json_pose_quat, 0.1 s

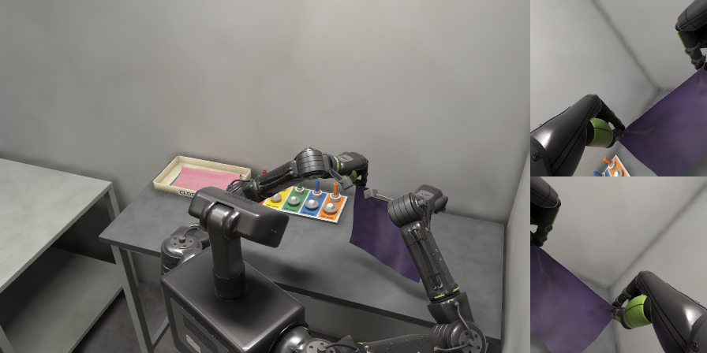R 578 -114 308, 41 7 -91, 90 14 41, 0, tips 12 36 124, 17 47 124, 7 45 63, -11 43 56, -22 42 51. L 574 83 309, 42 -5 -91, -90 11 -42, 0, tips 10 -42 124, 17 -50 125, 7 -45 62, -10 -43 56, -22 -42 51. Base. Camera -411 -618 1172, 54 61 -57, 73 -69 -5
{"right": {"position": [0.578, -0.114, 0.308], "rotation": [0.133, 0.636, 0.742, 0.164], "gripper": 0.000, "thumb": [0.012, 0.036, 0.124], "index": [0.017, 0.047, 0.124], "middle": [0.007, 0.045, 0.063], "ring": [-0.011, 0.043, 0.056], "little": [-0.022, 0.042, 0.051]}, "left": {"position": [0.574, 0.083, 0.309], "rotation": [0.144, -0.646, 0.732, -0.160], "gripper": 0.000, "thumb": [0.010, -0.042, 0.124], "index": [0.017, -0.050, 0.125], "middle": [0.007, -0.045, 0.062], "ring": [-0.010, -0.043, 0.056], "little": [-0.022, -0.042, 0.051]}, "base": [0.000, 0.000, 0.000]}

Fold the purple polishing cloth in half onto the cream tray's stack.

{"right": {"position": [0.579, -0.111, 0.308], "rotation": [0.134, 0.636, 0.743, 0.162], "thumb": [0.017, 0.052, 0.119], "index": [0.020, 0.033, 0.119], "ring": [-0.011, 0.044, 0.055]}, "left": {"position": [0.576, 0.086, 0.308], "rotation": [0.142, -0.646, 0.732, -0.161], "thumb": [0.016, -0.057, 0.119], "index": [0.019, -0.034, 0.118]}, "base": [0.002, 0.028, 0.024]}
